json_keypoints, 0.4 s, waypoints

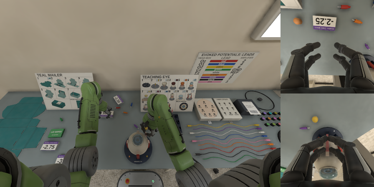R 364 -47 135, -12 12 -99, -70 -71 0, 0, tips 19 -5 146, 18 8 146, -18 11 146, -18 -11 146. L 477 248 125, 0 0 -100, 2 -100 0, 36, tips 18 26 147, 18 -26 147, -18 -26 147, -18 26 146. Base. Head 0 50. Camera 109 1 788, 64 0 -77, 0 -100 0
{"right": {"points": [379.0, -61.3, 252.9, 371.4, -40.2, 134.6, 357.4, -54.5, 134.7], "thumb": [18.6, -4.5, 146.2], "index": [18.4, 8.3, 146.1], "middle": [-18.4, 11.2, 146.2], "ring": [-18.4, -11.3, 146.3]}, "left": {"points": [476.8, 247.3, 245.2, 477.4, 220.1, 125.1, 476.3, 275.6, 125.4], "thumb": [18.4, 25.5, 146.8], "index": [18.4, -26.0, 146.7], "middle": [-18.4, -25.9, 146.6], "ring": [-18.4, 25.8, 146.4]}, "base": [0.0, 0.0, 0.000], "head": [0.001, 0.873]}

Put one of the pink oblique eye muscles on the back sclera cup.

{"right": {"points": [377.5, -60.9, 237.7, 370.7, -40.1, 119.3, 356.7, -54.3, 119.2], "thumb": [18.6, -2.2, 144.2], "index": [18.4, 4.3, 144.4], "middle": [-18.4, 6.2, 144.5], "ring": [-18.4, -6.3, 144.6]}, "left": {"points": [477.4, 247.8, 245.7, 477.3, 220.5, 125.6, 476.2, 276.0, 125.8], "thumb": [18.4, 25.1, 146.8], "index": [18.4, -25.7, 146.6], "middle": [-18.4, -25.5, 146.6], "ring": [-18.4, 25.5, 146.4]}, "base": [-0.2, 0.0, 0.000], "head": [-0.002, 0.873]}
